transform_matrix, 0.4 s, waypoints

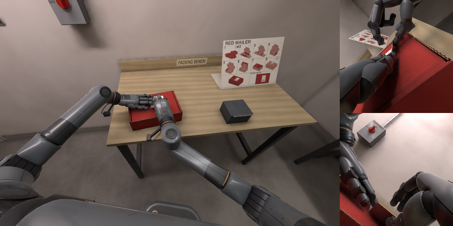R 565 133 113, 77 26 -58, 52 27 81, 20, tips 17 27 123, 25 64 124, 6 63 124, -13 42 62. L 574 248 38, 19 -19 -96, -42 87 -26, 31, tips 58 -103 74, 34 -146 92, 6 -156 98, -22 -145 96. Base. Head 8 50. Camera 125 11 583, 64 9 -76, 14 -99 0
right matrix: -0.369 0.525 0.767 0.565 0.927 0.266 0.264 0.133 -0.065 0.809 -0.584 0.113; gripper: 0.020; thumb: 0.017 0.027 0.123; index: 0.025 0.064 0.124; middle: 0.006 0.063 0.124; ring: -0.013 0.042 0.062
left matrix: -0.886 -0.421 0.192 0.574 -0.455 0.870 -0.189 0.248 -0.088 -0.255 -0.963 0.038; gripper: 0.031; thumb: 0.058 -0.103 0.074; index: 0.034 -0.146 0.092; middle: 0.006 -0.156 0.098; ring: -0.022 -0.145 0.096
base: 0.000 0.000 0.000
head: 0.140 0.871

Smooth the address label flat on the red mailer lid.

right matrix: -0.366 0.592 0.718 0.566 0.928 0.287 0.237 0.132 -0.066 0.753 -0.655 0.112; thumb: 0.017 0.028 0.123; index: 0.025 0.064 0.125; middle: 0.006 0.064 0.125; ring: -0.013 0.041 0.066
left matrix: -0.889 -0.429 0.161 0.572 -0.452 0.879 -0.154 0.248 -0.075 -0.209 -0.975 0.029; gripper: 0.016; thumb: 0.059 -0.103 0.074; index: 0.033 -0.139 0.100; middle: 0.006 -0.152 0.100; ring: -0.022 -0.144 0.098
base: 0.000 0.000 -0.001
